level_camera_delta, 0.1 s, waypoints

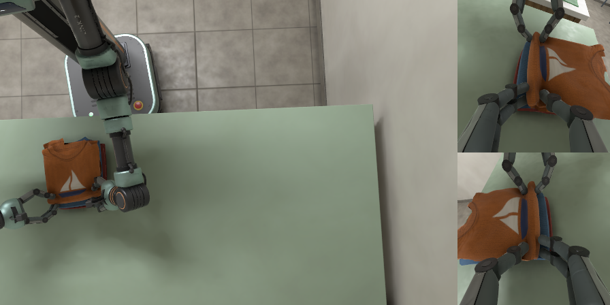R -551 1148 -85, 63 73 25, 18 17 -97, 14, tips 0 -16 146, 12 15 147, -12 15 146. L -411 1147 -58, -68 73 0, -18 -17 97, 15, tips 0 17 145, 12 -15 147, -12 -15 147. Base. Camera 1215, 1 100 6, 100 -1 0

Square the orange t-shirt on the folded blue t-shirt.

R500499499499500500506t500497500i500503500m500503500 L500500500499500500505t500502500i500497500m500496500 B500499500
